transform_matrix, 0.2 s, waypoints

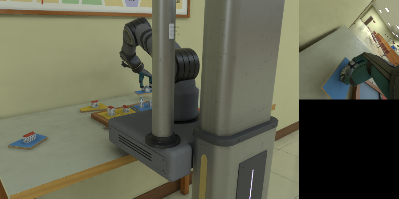R 567 -252 60, 1 0 -100, -16 -99 0, 23, tips 13 22 105, 17 57 105, 3 57 105. Base. Camera -530 552 378, 77 -58 -27, -60 -80 0
matrix: 0.987 -0.161 0.005 0.567 -0.161 -0.987 -0.002 -0.252 0.005 0.001 -1.000 0.060; gripper: 0.023; thumb: 0.013 0.022 0.105; index: 0.017 0.057 0.105; middle: 0.003 0.057 0.105
base: 0.000 0.000 0.000

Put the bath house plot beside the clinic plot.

matrix: 0.987 -0.163 0.002 0.514 -0.163 -0.987 -0.001 -0.248 0.003 0.001 -1.000 0.071; gripper: 0.008; thumb: 0.013 0.026 0.104; index: 0.017 0.055 0.105; middle: 0.003 0.055 0.105
